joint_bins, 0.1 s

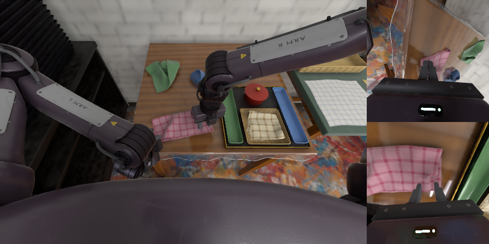R joints 113 23 -125 114 -58 9 -19, 408 -87 727, 0 0 -100, 27 -96 0, 32. L joints 91 28 -121 142 -82 -63 128, 348 103 723, 64 -13 -76, 76 21 61, 2. Torso joints 555. Base. Head 0 60. Camera 121 0 1249, 50 0 -87, 0 -100 0

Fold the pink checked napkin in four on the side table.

128 128 128 128 128 128 128 74 128 128 128 128 128 128 128 30 128 128 128 128 128 128
